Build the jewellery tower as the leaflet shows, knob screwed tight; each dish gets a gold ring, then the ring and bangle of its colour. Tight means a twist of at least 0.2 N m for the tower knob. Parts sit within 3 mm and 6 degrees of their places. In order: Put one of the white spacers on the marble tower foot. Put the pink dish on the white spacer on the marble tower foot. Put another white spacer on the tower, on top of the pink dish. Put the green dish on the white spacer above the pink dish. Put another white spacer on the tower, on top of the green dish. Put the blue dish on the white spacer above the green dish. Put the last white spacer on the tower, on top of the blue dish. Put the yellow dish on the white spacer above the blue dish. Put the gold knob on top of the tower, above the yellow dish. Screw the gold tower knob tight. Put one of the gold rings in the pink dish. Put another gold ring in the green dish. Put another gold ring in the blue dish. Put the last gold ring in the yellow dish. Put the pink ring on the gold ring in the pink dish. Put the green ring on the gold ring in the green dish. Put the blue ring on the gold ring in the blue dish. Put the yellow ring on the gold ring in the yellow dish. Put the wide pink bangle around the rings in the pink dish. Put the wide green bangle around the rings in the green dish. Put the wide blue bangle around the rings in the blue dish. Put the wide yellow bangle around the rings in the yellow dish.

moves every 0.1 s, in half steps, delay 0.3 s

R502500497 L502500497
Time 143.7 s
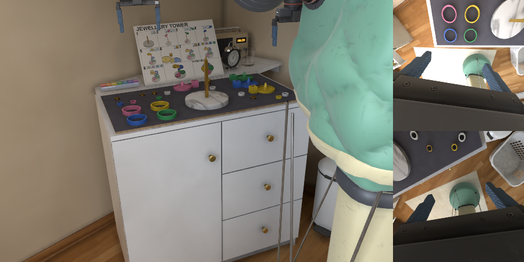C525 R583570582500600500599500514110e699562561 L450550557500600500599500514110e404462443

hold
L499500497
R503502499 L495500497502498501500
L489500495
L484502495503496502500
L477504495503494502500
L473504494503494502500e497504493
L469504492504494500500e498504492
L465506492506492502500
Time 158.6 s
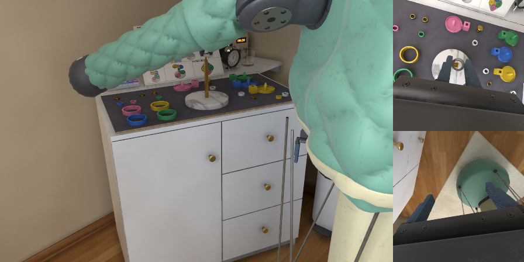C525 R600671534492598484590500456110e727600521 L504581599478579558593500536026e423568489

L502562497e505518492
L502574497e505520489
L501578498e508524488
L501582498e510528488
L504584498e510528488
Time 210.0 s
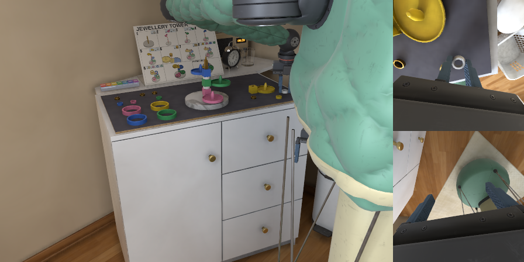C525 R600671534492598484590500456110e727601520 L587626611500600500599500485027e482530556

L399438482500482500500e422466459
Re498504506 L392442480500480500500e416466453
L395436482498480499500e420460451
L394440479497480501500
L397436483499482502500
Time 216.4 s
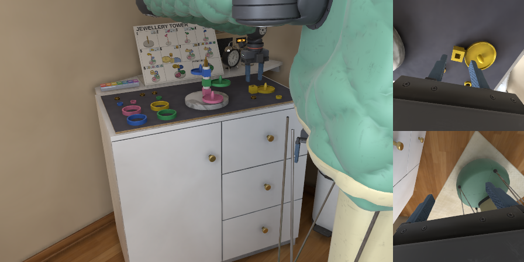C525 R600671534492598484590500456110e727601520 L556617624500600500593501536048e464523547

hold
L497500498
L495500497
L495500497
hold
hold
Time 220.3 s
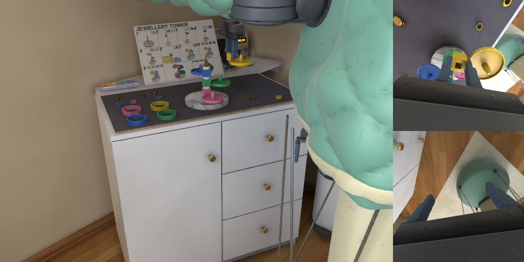C525 R600671534492598484590500456110e727600520 L529586609501600501546500411027e437506527

L456472476499578502500e475494469
L460482481499578502500e479496474
L463500481499578502500e484506480
L466504483500578500500e484506480
L466508483500578500500
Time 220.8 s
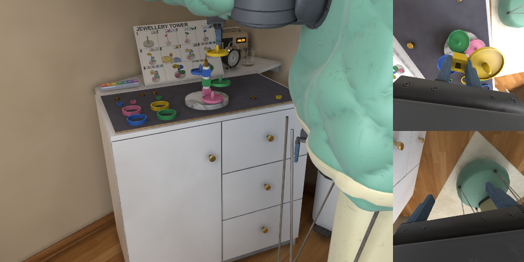C525 R600671534492598485590500456110e727600520 L517575603501600500477500403027e428501516

L468508484500578500500
L471508486500568500500
L475510486500558500500
L483510489500540500500e498500496
L490508493502526501500e500498500
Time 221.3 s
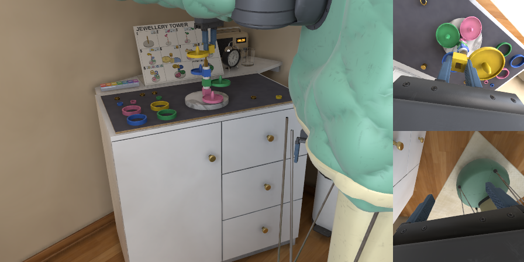C525 R600671534492598484590500456110e727601521 L508576599500600500420500440027e422503509

hold
L501500498499504502500
hold
hold
hold
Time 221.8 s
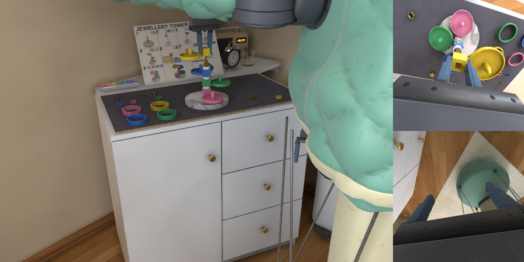C525 R600671534492598484590500456110e727600520 L504578597500600500407500463027e419504505

L502500497
L505500496
L507500497
hold
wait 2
L504504498
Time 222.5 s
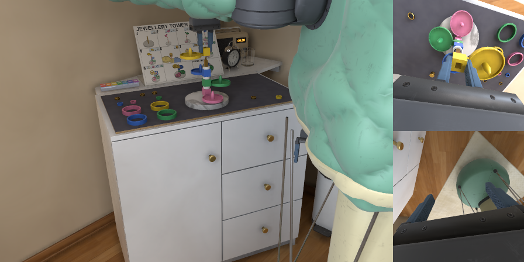C525 R600671534492598484590500456110e727600520 L504578597500600499407500463027e420504506

L504508498
L502516497
L501524498
L501528498
L503528499
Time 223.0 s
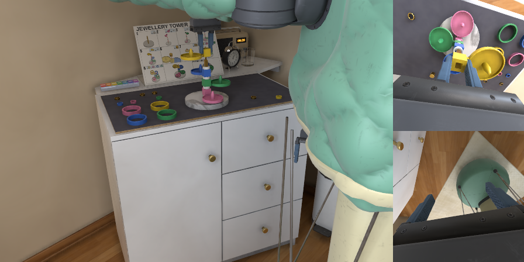C525 R600671534492598484590500456110e727600520 L505579597500600499407500463027e420504506

L502528497
L502530497
L502522497
L502514497
hold
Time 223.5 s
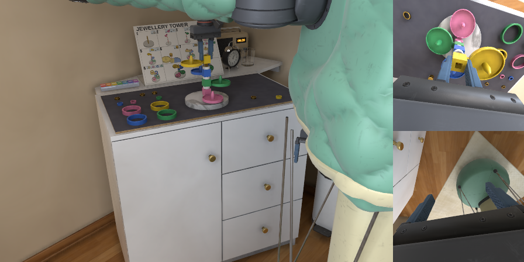C525 R600671534492598484590500456110e727600521 L505586597500600500407500463027e420507506

L502504497
hold
hold
L502500497500500500515
hold
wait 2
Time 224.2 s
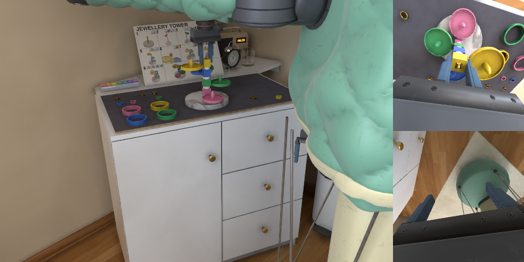C525 R600671534492598484590500456110e727600520 L504589597500600500407500463027e420509507

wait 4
L503500499
hold
hold
hold
L498498511500492500504
L493494529500480500500e515496521
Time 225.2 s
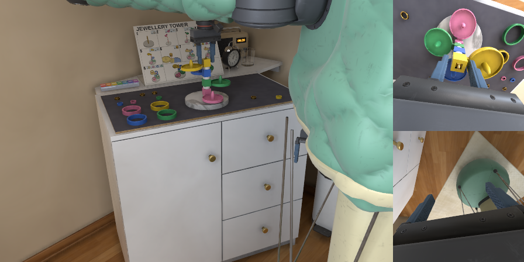C525 R600671534492598484590500456110e727600520 L505589597500600500407500463042e420509507

L487490556500460500500e525496535
L482488579498442499500e533498545
L485498597498426499500e546506561
L490510603498418499500e555510569
L500524603500416500500e560516570
L506534601502416501500e568520575
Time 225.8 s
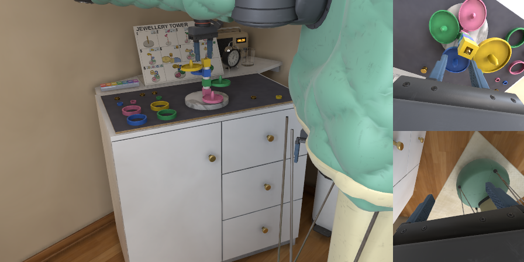C525 R600671534492598484590500456110e727600520 L502587608501600499419500441046e424508512

L511546597502416501500e573530576
L515556595502414501500e580534575
L519570589503416502500
L523582582502418504500
L524586573501424503500
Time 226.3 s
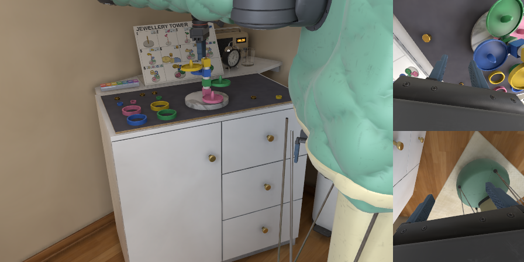C525 R600671534492598484590500456110e727601521 L501594635502600499481499402046e438512528

L524580563501434503500e593554563
L518558542502454504500
L513536525503472502500
L505514508502488501500
hold
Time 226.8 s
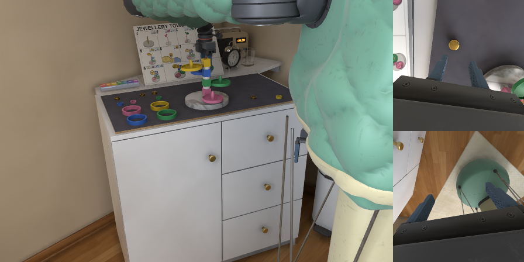C525 R600671534492598484590500456110e727600520 L506614655501600499548499412046e457523543

L501502498
hold
L501504498
L499510497
L498520499
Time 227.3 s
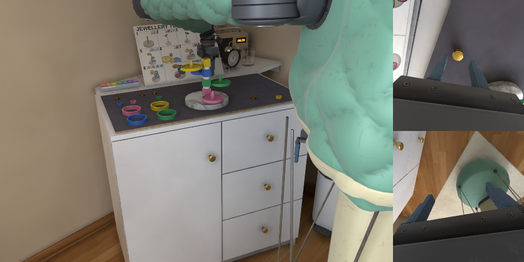C525 R600671534492598485590500456110e727600520 L508618659500600500559500419046e462526546

L498534499
L501542498
L501538498
L499528497502500501476
L498514496e520512510
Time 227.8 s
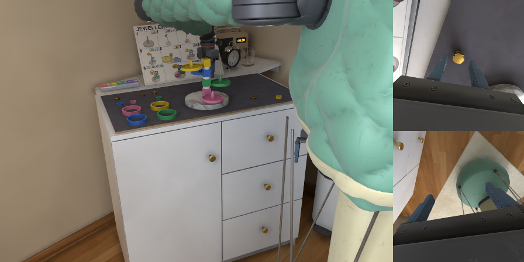C525 R600671534492598484590500456110e727601520 L508624659500600500559500419046e464530546

L499506497e521506511
hold
hold
hold
L499500497500500500494
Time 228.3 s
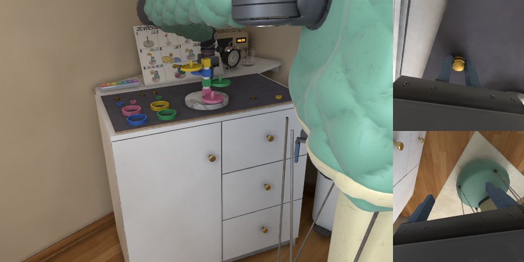C525 R600671534492598484590500456110e727601520 L508629659499600500559500419026e464531547

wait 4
L498500496
hold
hold
hold
L499490497
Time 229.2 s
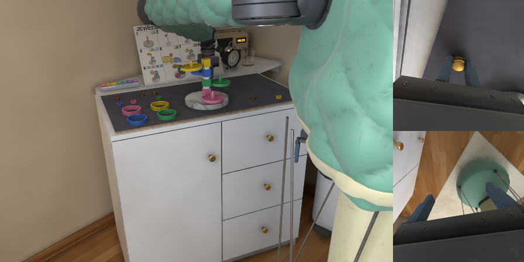C525 R600671534492598484590500456110e727601520 L507629659499600500559500419026e464531547

L499478494501498498500
L498456484501488498500
L496440469500476500500
L498426444500456500500e460456481
L497422424498438499500e445450467
L495420409498424499500e437450457
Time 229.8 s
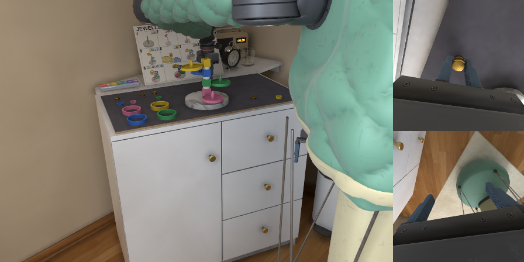C525 R600671534492598484590500456110e727601520 L507623657500600501563500422026e462529545

L494420403498418499500e438452453
L494422399498416499500e439452446
L496420400498414499500e442460446
L497420398498414499500e448462447
L496422400498416499500e450460444
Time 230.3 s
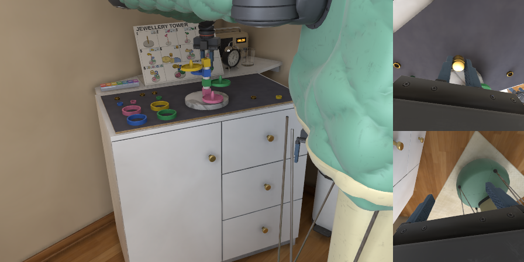C525 R600671534492598484590500456110e727600520 L506603637500600501596501471026e444515534

L495420397498414499500e455460445
L496420400498416499500e458464444
L498436408498424499500e467472452
L498458425498436499500e475482462
L499490450498456499500
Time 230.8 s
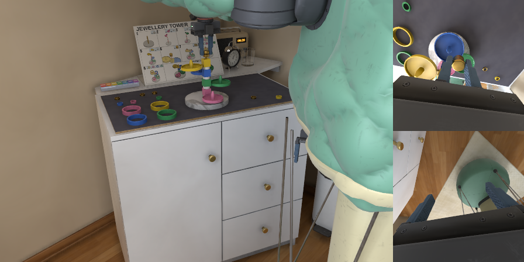C525 R600671534492598484590500456110e727601520 L505583612500600501589500545026e428503517

L501514469498474499500
L501526487497490501500
L502522494
L504512498
hold
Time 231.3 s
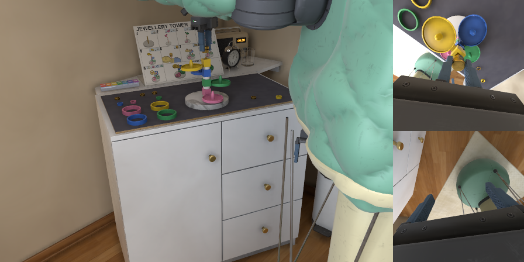C525 R600671534492598484590500456110e727601520 L504578597500600500564500577026e420499506

hold
hold
L501500498
hold
L503500499
L504500500
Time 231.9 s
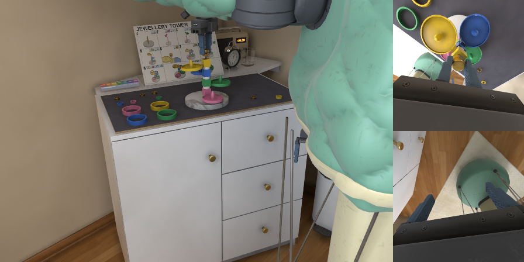C525 R600671534492598484590500456110e727601521 L504580597500600500564500577026e420501506

hold
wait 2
L502502497502498501500
L502504497
L502506497501516498500
L502504497500548500500
